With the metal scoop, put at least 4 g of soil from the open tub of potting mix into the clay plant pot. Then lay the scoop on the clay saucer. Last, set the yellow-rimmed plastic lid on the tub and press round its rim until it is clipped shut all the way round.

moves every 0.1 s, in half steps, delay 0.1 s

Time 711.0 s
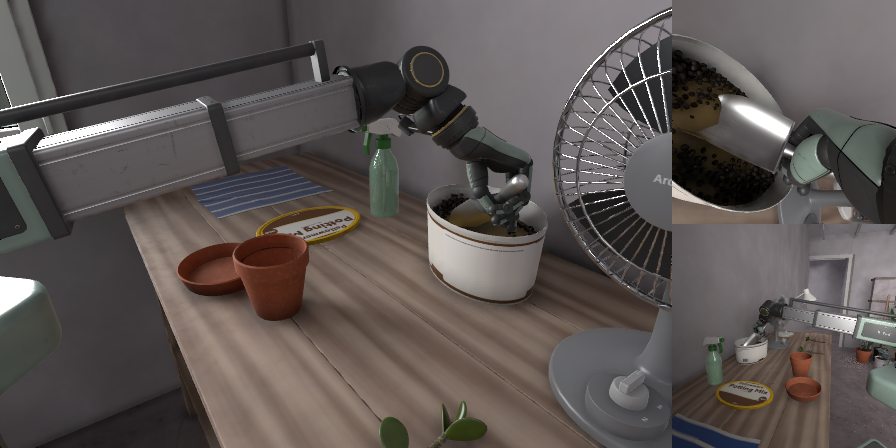C524 R558562391506593463599500515000t517554618i521563628m505535614r492525598e505516392

hold
hold
hold
hold
hold
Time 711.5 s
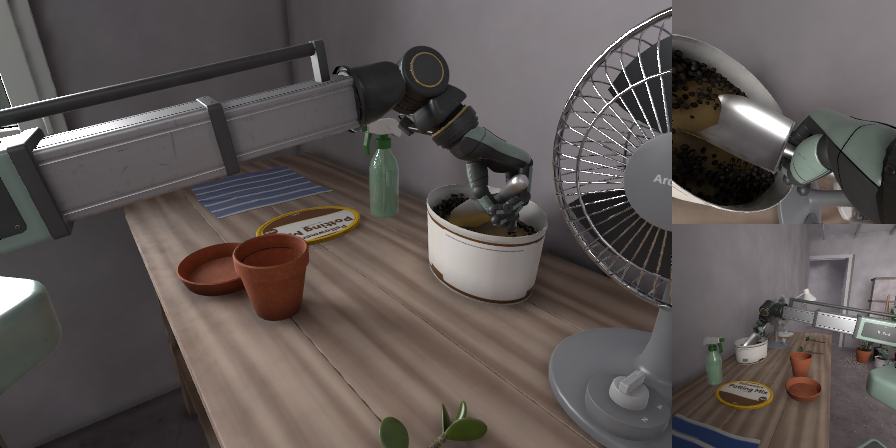C524 R558562391506593463599500515000t517554618i521563628m505535614r492525598e505516392

hold
hold
hold
hold
hold
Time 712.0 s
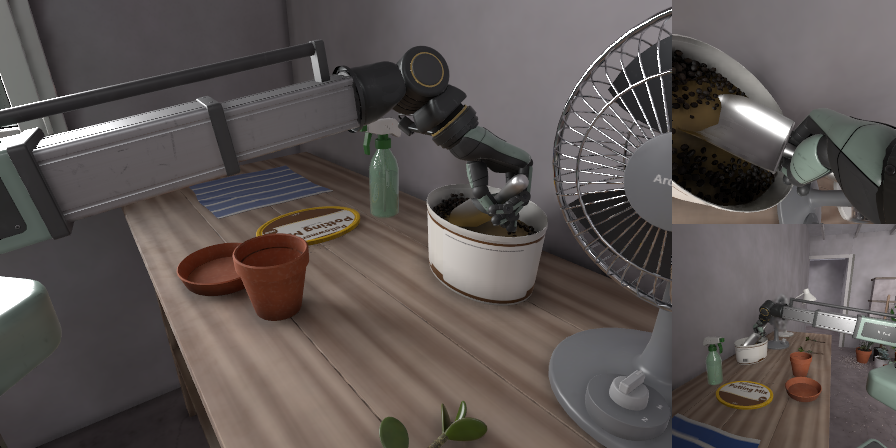C524 R558562391506593463599500515000t517554618i521563628m505535614r492525598e505516392

hold
hold
hold
hold
hold
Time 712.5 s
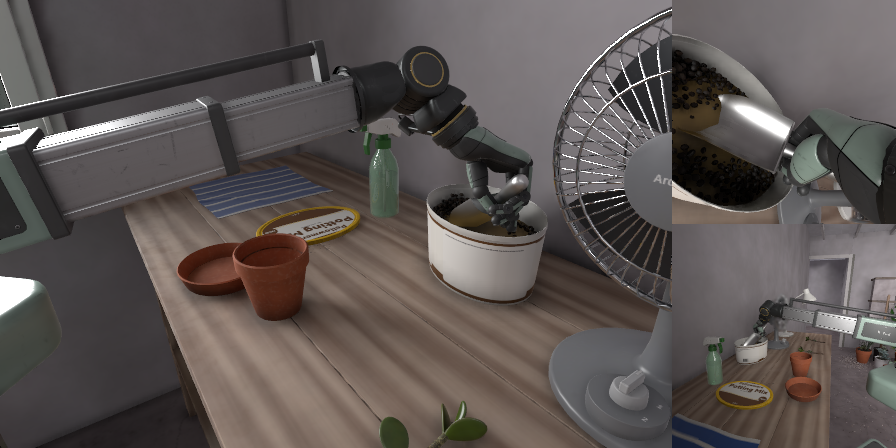C524 R558562391506593463599500515000t517554618i521563628m505535614r492525598e505516392

hold
hold
hold
hold
hold
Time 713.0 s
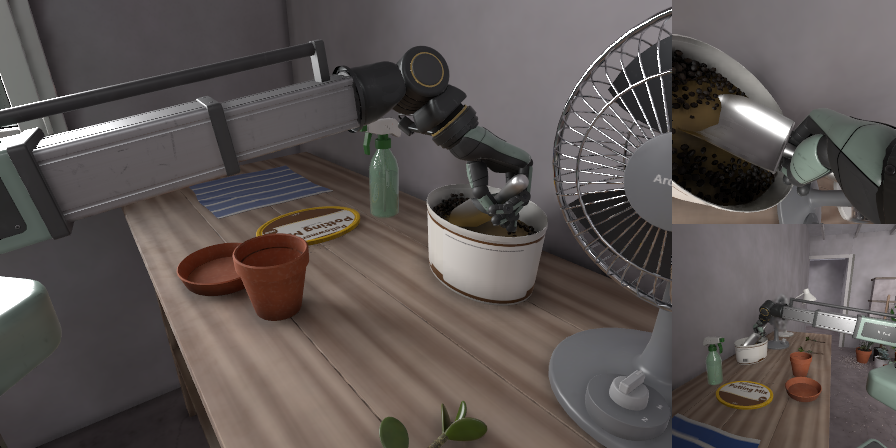C524 R558562391506593463599500515000t517554618i521563628m505535614r492525598e505516392

hold
hold
hold
hold
hold
